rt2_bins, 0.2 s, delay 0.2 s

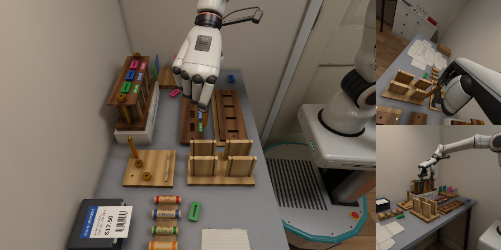R 616 220 236, 4 8 -100, 17 98 8, 1, tips 24 50 154, 26 79 157, 9 64 89, -14 61 79, -31 59 72. Base. Camera 610 645 620, 9 -67 -73, -100 -9 -3

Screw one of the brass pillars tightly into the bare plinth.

0 104 112 118 129 128 157 255 128 128 128 128 128 128 128 128 128 128 128 128 128 128 128 128 128 128
